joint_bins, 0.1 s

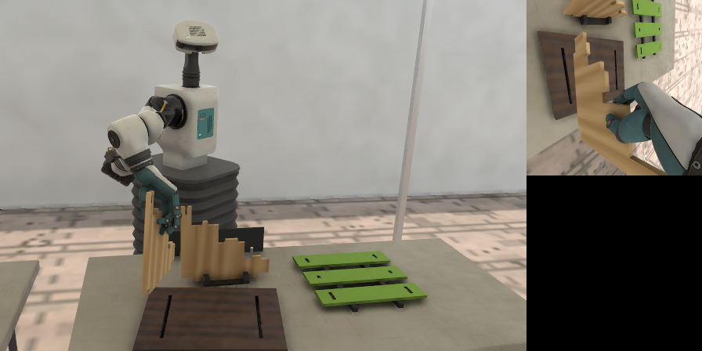R joints 51 57 72 61 -105 -98, 480 -619 293, 33 -45 -83, 26 89 -38, 14, tips 22 51 118, 21 74 126, 4 85 125, -11 46 110, -27 84 111. Torso joints 359. Base. Camera 1313 -1354 746, -56 78 -28, 80 59 5

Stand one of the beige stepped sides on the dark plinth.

133 125 115 124 130 120 0 128 128 128 128 128 128 128 128 128 128 128 128 128 128 128 128 128 128 128
